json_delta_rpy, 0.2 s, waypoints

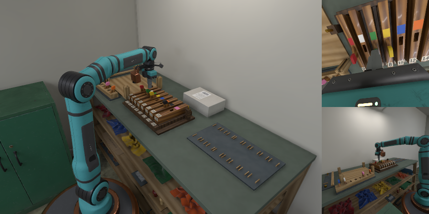R 594 285 1008, 0 0 -100, 7 -100 0, 0. Base. Camera -12 -847 1610, 45 73 -51, 85 -53 -1

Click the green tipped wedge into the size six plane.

{"arm": {"position": {"x": -0.2, "y": 0.1, "z": -7.4}}, "base": {"forward": -0.2, "left": 0.2, "turn_left": 0.0}}
